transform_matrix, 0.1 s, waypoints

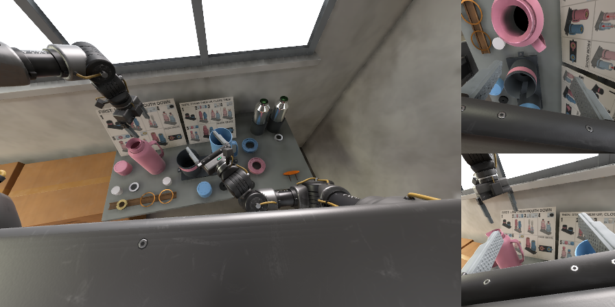R 447 81 389, 82 58 0, 58 -82 0, 110. L 586 366 340, 0 -1 -100, 98 -22 0, 100. Base. Camera 116 -3 874, 49 -3 -87, -6 -100 0
right matrix: 0.002 0.577 0.817 0.447 -0.003 -0.817 0.577 0.081 1.000 -0.004 0.000 0.389; gripper: 0.110
left matrix: 0.216 0.976 0.000 0.586 0.976 -0.216 -0.007 0.366 -0.007 0.001 -1.000 0.340; gripper: 0.100
base: 0.000 0.000 0.000

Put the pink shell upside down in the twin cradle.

right matrix: 0.002 0.570 0.822 0.448 -0.004 -0.822 0.570 0.080 1.000 -0.005 0.001 0.389
left matrix: 0.216 0.976 0.000 0.586 0.976 -0.216 -0.005 0.365 -0.005 0.001 -1.000 0.340
base: 0.000 0.000 0.108
